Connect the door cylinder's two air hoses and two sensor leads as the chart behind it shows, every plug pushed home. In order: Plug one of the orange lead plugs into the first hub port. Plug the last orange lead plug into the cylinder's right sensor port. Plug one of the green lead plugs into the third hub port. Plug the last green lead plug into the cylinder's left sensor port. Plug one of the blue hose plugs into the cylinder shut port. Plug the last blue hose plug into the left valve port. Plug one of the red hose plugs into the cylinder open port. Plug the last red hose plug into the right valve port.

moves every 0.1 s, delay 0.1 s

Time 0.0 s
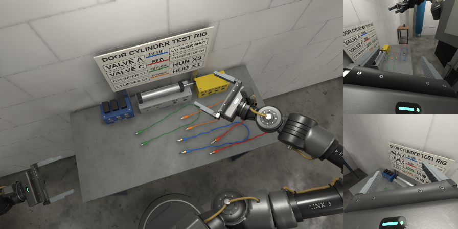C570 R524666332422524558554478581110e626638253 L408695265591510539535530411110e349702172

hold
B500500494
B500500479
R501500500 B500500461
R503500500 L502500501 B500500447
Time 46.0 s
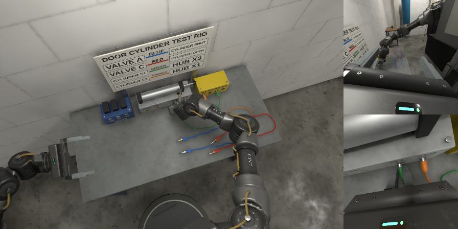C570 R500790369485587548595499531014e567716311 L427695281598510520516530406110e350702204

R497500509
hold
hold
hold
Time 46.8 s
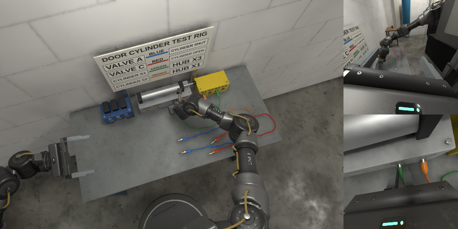C570 R500790369485586549595499530014e568716311 L427695282598510520516530406110e350702204

hold
hold
hold
R499500499500500500515
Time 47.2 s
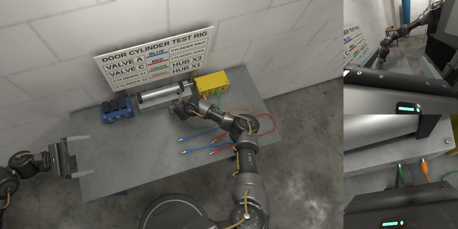C570 R500790369485586549595500530014e568716311 L427695282598510520516530406110e350702203

R499500500
hold
hold
hold
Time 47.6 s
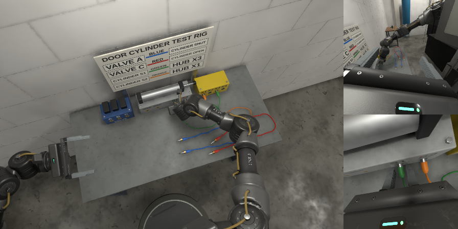C570 R499790369485586549595500530029e568716311 L427695282598510520516530406110e350702203

hold
hold
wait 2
R502489496
R503478491500499500500
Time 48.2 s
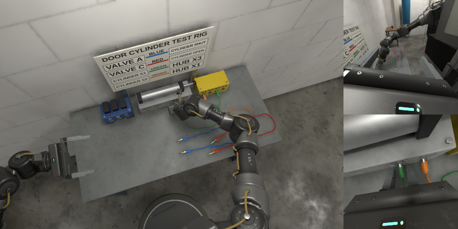C570 R499790368485586549595500530029e568716311 L427695282598510520516530406110e350702203

R505471485500494500500
R507473480499488500500
R509477479499484500500
R509485479499481500500
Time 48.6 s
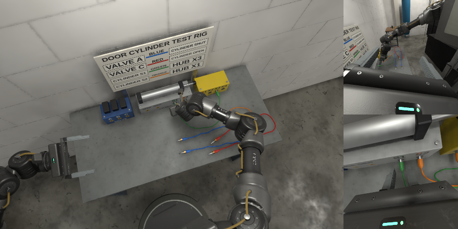C570 R502779362480586547591500540029e577711311 L427695282598510520516530406110e350702203

R509490479500479500500
R510494479500479500500
R510497479499480500500
R510498480499480500500
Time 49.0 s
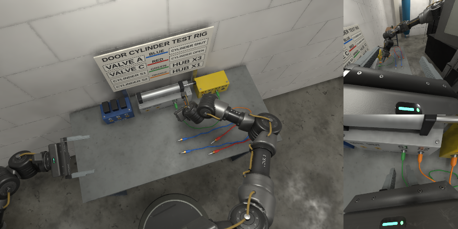C570 R506775354468586539576499565029e589707308 L427695282598510520516530406110e350702203

R509499481499479500500
R509500481500479500500
R510502481500479500500
R510502481500480500500
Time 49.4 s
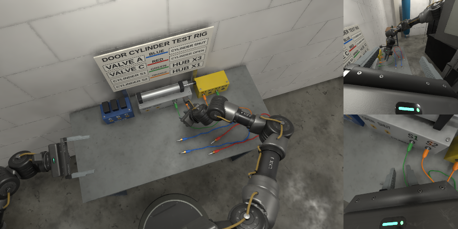C570 R510775346458586528554499584029e597705304 L427695282598510520516530406110e350702203

R510502481499480500500
R510503481499480500500
R510504481499479500500
R510504480500480500500
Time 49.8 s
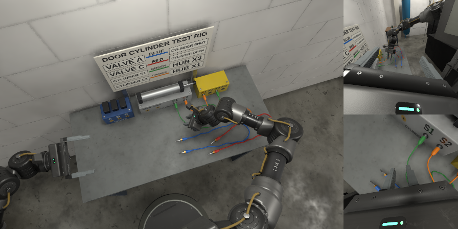C570 R514776338452587514528500596029e602703302 L427695282598510520516530406110e350702203

R510505479500480500500
R511507478499480500500
R509509478499480500500
R507513478500480500500
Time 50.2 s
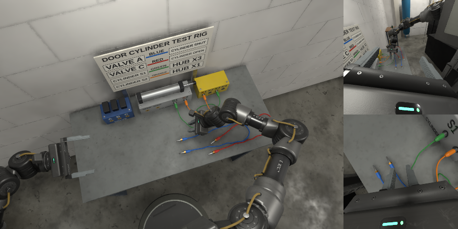C570 R518778329450587500499500600029e605702300 L427695282598510520516530406110e350702203

R501516483500482500500
R495517489499485500500
R494511496499491500500
R497505499500497500500
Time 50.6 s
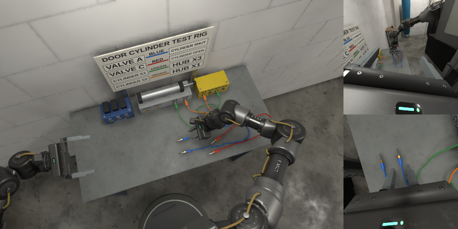C570 R518785323451586487475500597029e601704302 L427695282598510520516530406110e350702203

hold
hold
hold
hold
